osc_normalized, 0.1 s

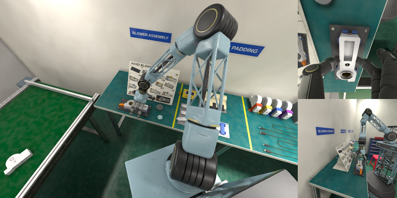R 610 48 873, 9 18 -98, -81 59 3, 42, tips 0 -32 174, 30 94 176, 0 33 176, -30 95 176. Camera 10 178 1715, 59 -21 -78, -33 -94 0

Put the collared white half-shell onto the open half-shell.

[-0.001, 0.000, 0.013, 0.000, 0.000, 0.000, 0.64, 0.000, 0.000, 0.000, 0.000, 0.000, 0.000, 0.000, 0.000, 0.000, 0.000, 0.000, 0.000]
